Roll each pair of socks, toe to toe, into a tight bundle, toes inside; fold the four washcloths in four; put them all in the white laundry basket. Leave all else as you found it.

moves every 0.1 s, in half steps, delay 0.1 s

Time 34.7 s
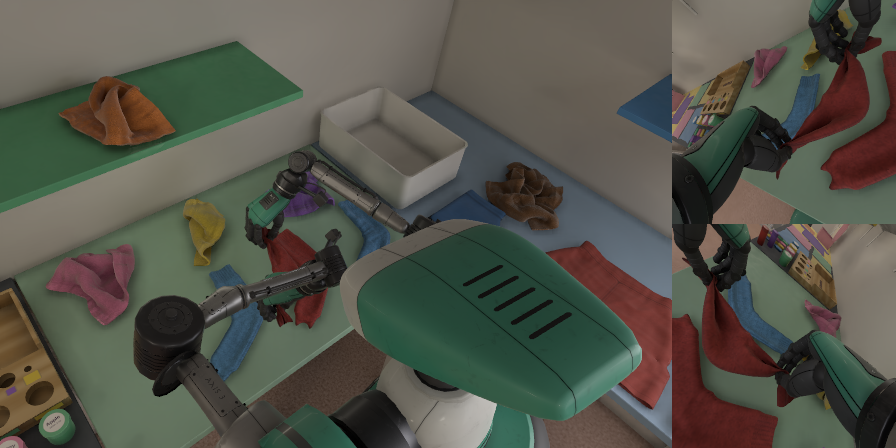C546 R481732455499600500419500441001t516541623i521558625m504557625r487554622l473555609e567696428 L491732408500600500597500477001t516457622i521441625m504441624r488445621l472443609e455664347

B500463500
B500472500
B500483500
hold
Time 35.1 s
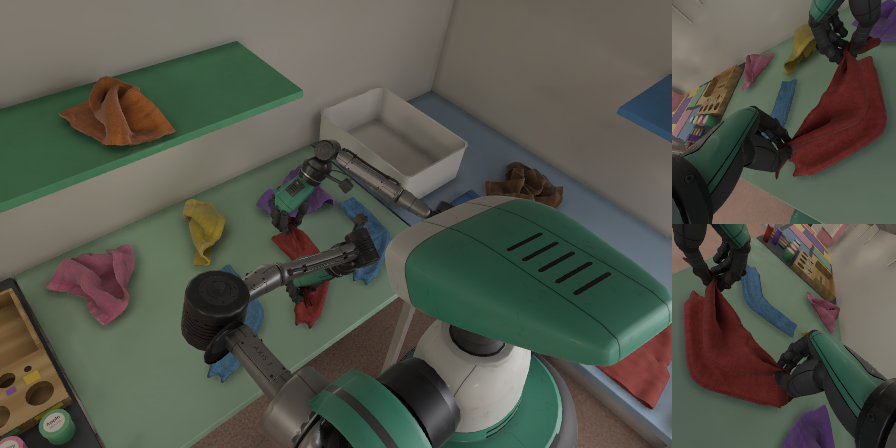C546 R494732466499600500419499441001t516541623i521558625m504557625r487554622l473555609e580696439 L504732419500600500597500477001t516457622i521441625m504441624r488445621l472443609e468664357

hold
B500500500
hold
hold
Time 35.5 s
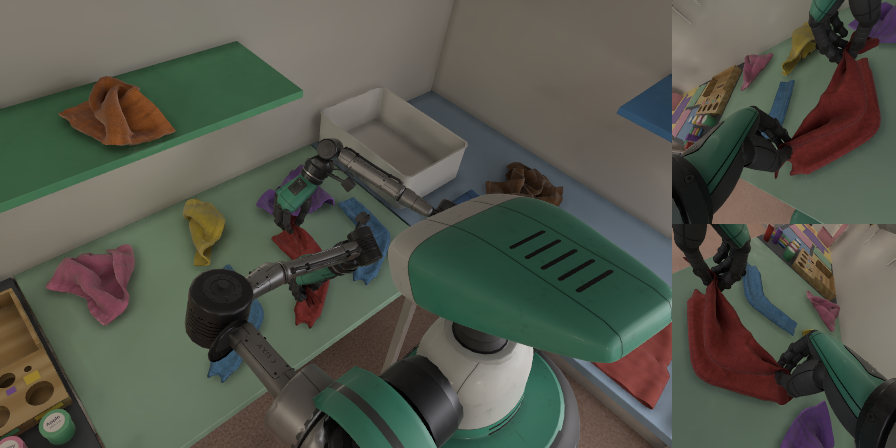C546 R494732467500600500419500441001t516541623i521558625m504557625r487554622l473555609e581696440 L505732420500600500597500477001t516457622i521441625m504441624r488445621l472443609e469664358

R506508503 L506506503
R504514502 L506514500
R503518500 L507518499
R504518502 L508518500
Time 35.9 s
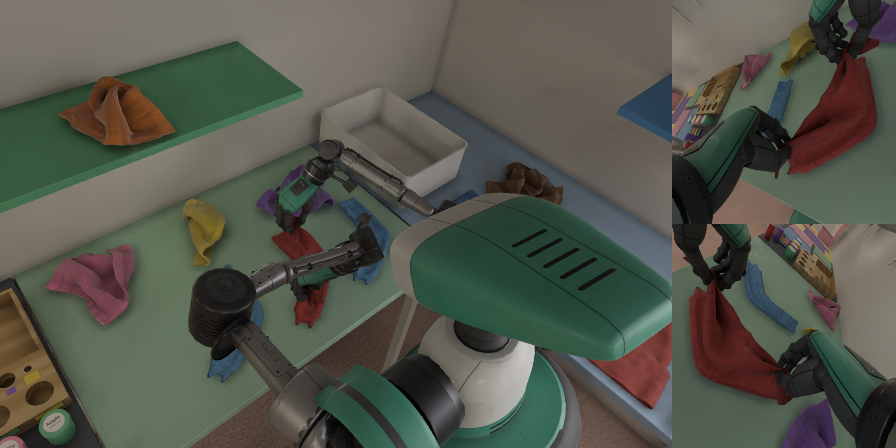C546 R495734467500600500419500441001t516541623i521558625m504557625r487554622l473555609e582697440 L506734420500600500597500477001t516457622i521441625m504441624r488445621l472443609e470665359

R506518503 L508518500
R506518503 L507518502
R503516500 L506516500
R501516499 L503516500
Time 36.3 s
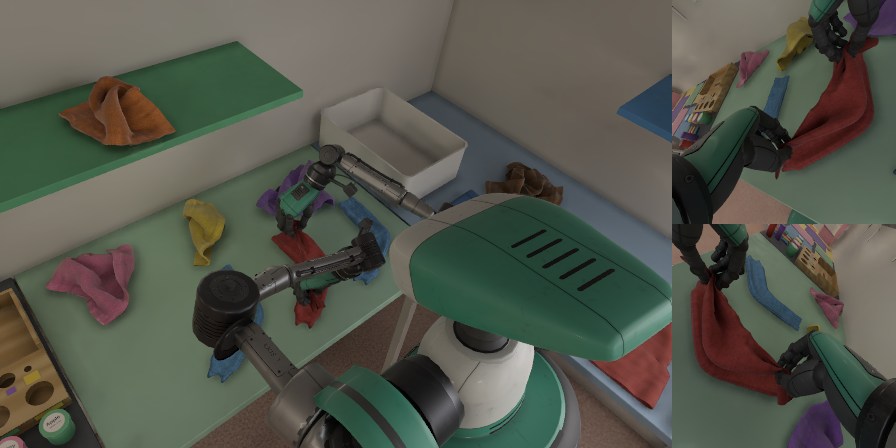C546 R496738468500600500419500441001t516541623i521558625m504557625r487554622l473555609e583698440 L508738420500600500597500477001t516457622i521441625m504441624r488445621l472443609e471668360

R499516499 L500516500
R494516497 L499516499
R492514497 L494514497
R492514497 L490514495
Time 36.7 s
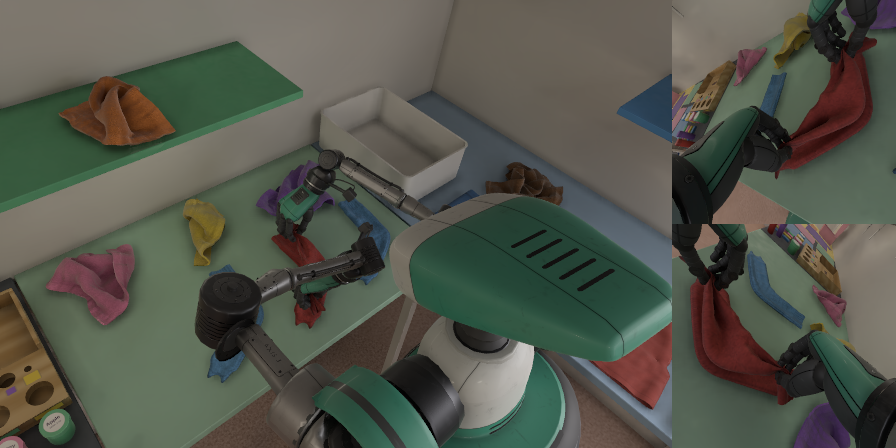C546 R496742468500600500419500441001t516541623i521558625m504557625r487554622l473555609e582699439 L508741421500600500597500477001t516457622i521441625m504441624r488445621l472443609e472670361

R492514497 L490514495
R490514495 L492514494
R490514495 L493512496
R492512497 L492512497
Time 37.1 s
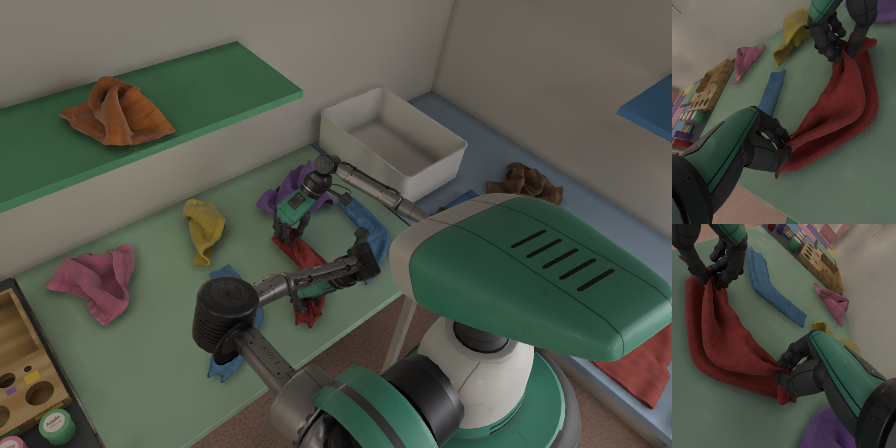C546 R494745467500600500419500441001t516541623i521558625m504557625r487554622l473555609e580700438 L506744420500600500597500477001t516457622i521441625m504441624r488445621l472443609e471671359

R496508498
hold
hold
hold
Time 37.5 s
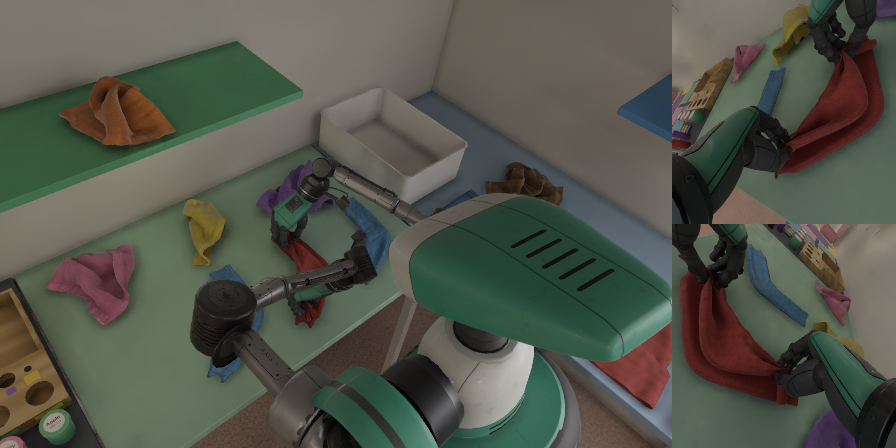C546 R493747466500600500419500441001t516541623i521558625m504557625r487554622l473555609e579700437 L505746419500600500597500477001t516457622i521441625m504441624r488445621l472443609e470672359

Lt501493498i500506498m500501500
hold
Rt500505499m500499500l500501500 Lt500494498r500499500
Rt500501500i500498499m500501500r500503500l500503500 Lt500500499i500503499r500497500l500498500
Rt500493501i500503500m500504500r500508500l499508500 Lt499509501i500498500m500497501r500493500l500494500
Rt500491501i500504500m500505500r500508500l499509500 Lt499512502i500496500m500496501r500493500l500494500
Rt500490501i501505500r500506500l500507500 Lt499512502l500494500
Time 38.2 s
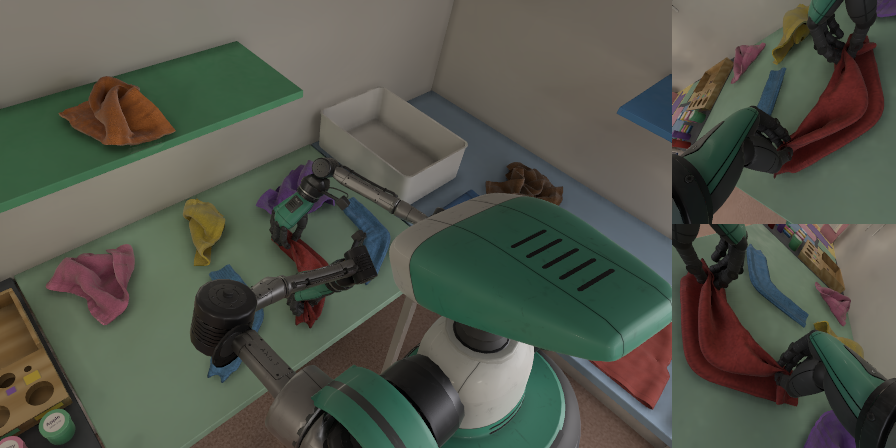C546 R493747466500600500419500441006t515538624i521559625m504559625r487559622l472560609e579700437 L505746419500600500597500477006t515461623i521441625m504440625r488441621l472439609e470672359

Rt500495501i500502501r500503500 Lt500506501l500497500
Rt500496500i500503500m500504500r500504500l501504500 Lt500504500i500497500m500497500r500496500l500496500
Rl500503500
hold
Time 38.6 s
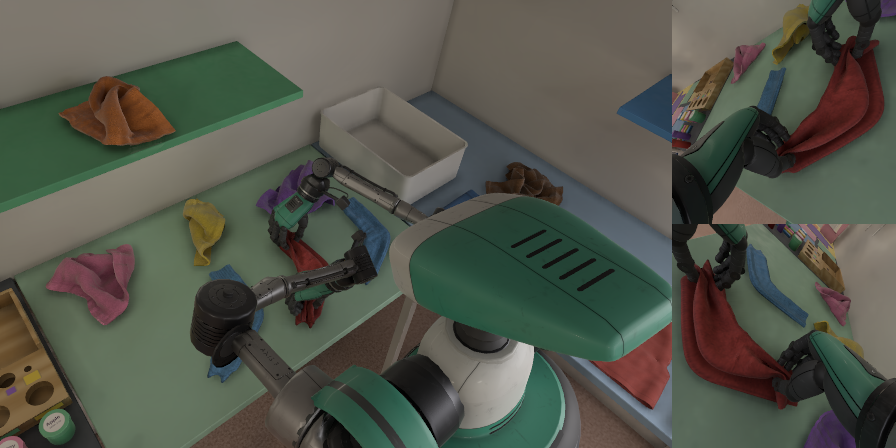C546 R493747466500600500419500441019t515530624i521563625m504564625r487564622l473566609e579700437 L505746419500600500597500477019t515470624i521436625m504436625r488436621l472434609e470672359

hold
Rt500497500i500503500m500503500r500503500l500503500 Lt500503500i500497500m500497500r500497500l500497500
hold
hold
hold
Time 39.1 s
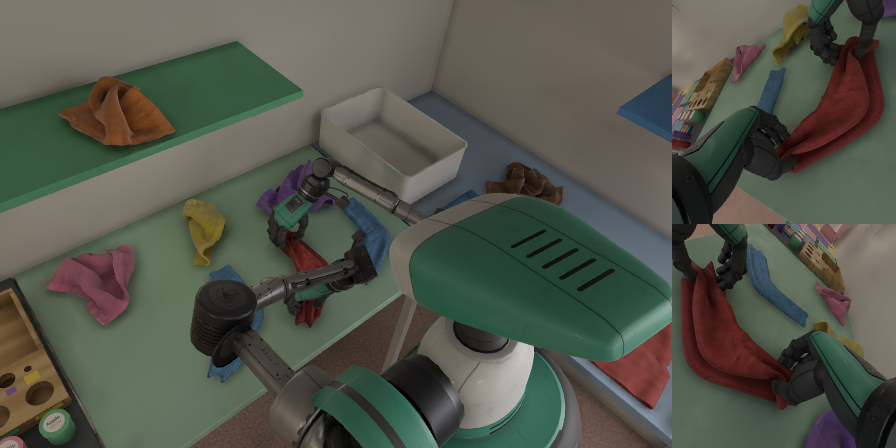C546 R493747466500600500419500441026t515527624i521567625m504568625r487568622l472570609e579700437 L505746419500600500597500477026t515474624i521433625m504433625r488432621l472430609e470672359

Rt500497500i500503500m500502500r500503500l500503500 Lt500503500i500497500m500497500r500497500l500497500
hold
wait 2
Rt500497500i500503500m500503500r500503500l500503500 Lt500503500i500497500m500497500r500498500l500497500
hold
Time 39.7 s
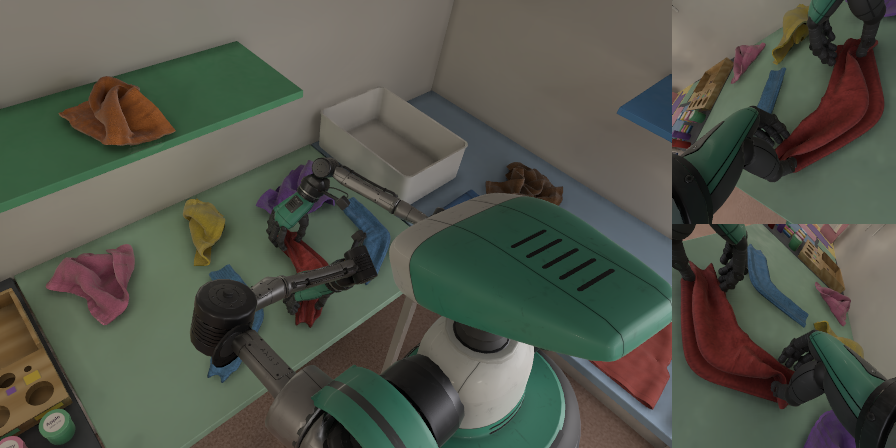C546 R493747466500600500419500441031t515524624i521570625m504570625r487571622l472573609e579700437 L505746419500600500597500477032t515476624i521430625m504429625r488429622l472427609e470672359

hold
Lr500499500
Rt500496500i500503500m500503500r500503500l500503500 Lt501503500i500497500m500497500r500497500l500497500
hold
Lm500498500
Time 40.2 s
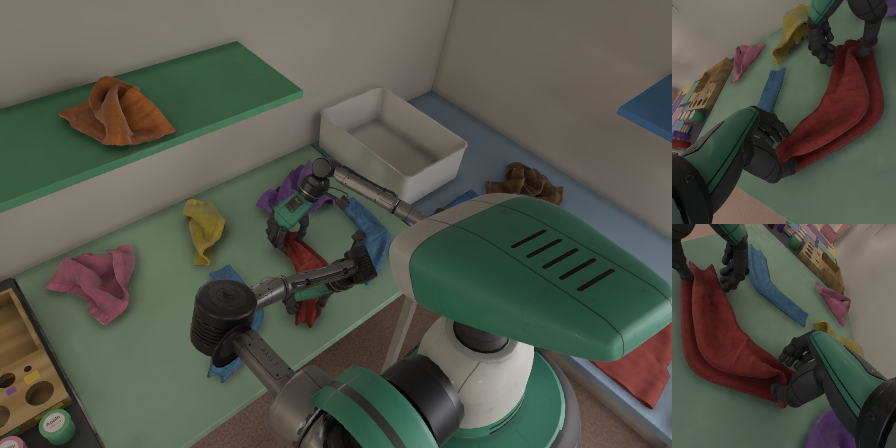C546 R493747466500600500419500441038t515521624i521573625m504573625r487574622l472576609e579700437 L505746419500600500597500477038t515479624i522426625m504426626r488426622l472424610e470672359

hold
Rt500497500i500503500m500503500r500503500l500503500 Lt500504500i499497500m500497500r500497500l500497500
hold
Li500498500
Lt500501500
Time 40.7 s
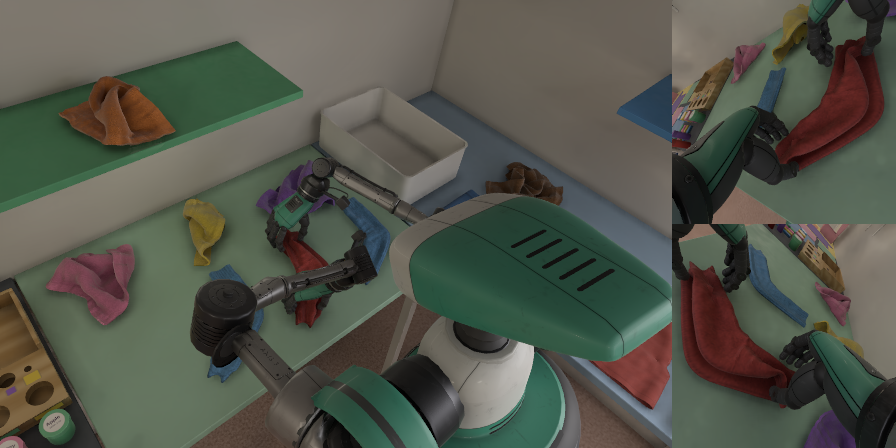C546 R493747466500600500419500441046t515516624i521577625m504578625r487578622l472581609e579700437 L505746419500600500597500477047t515484624i521422625m504422626r488422622l472420610e470672359

Rt500497500i500503500m500503500r500503500l500503500 Lt500503500i500497500m500497500r500497500l500497500
hold
Li500498500m500498500
hold
Rt500497500i500503500m500503500r500503500l500503500 Lt500503500i500497500m500497500r500497500l501497500
hold
